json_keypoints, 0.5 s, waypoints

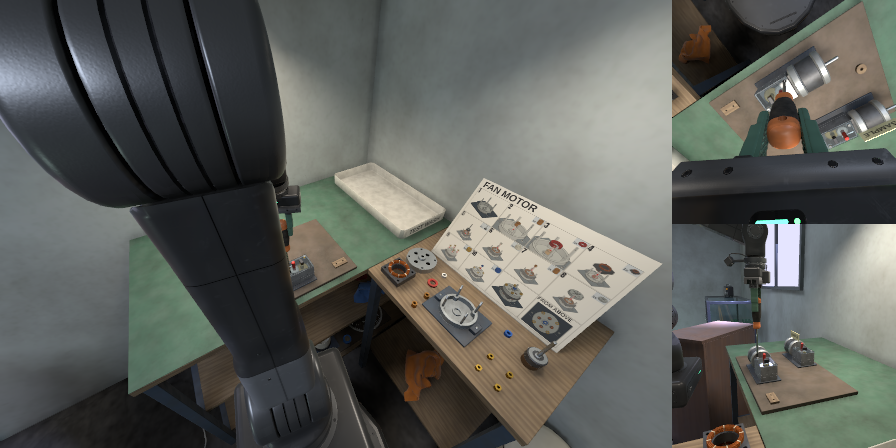R 395 -61 1098, 0 0 -100, 26 97 0, 31. Camera -91 -29 1528, 71 -26 -66, -35 -94 0
{"arm": {"points": [395.2, -61.2, 1218.4, 388.7, -86.1, 1098.4, 401.8, -36.8, 1098.3]}}

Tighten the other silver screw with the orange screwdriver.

{"arm": {"points": [394.9, -61.1, 1214.3, 389.3, -69.7, 1094.3, 400.7, -53.1, 1094.2]}}
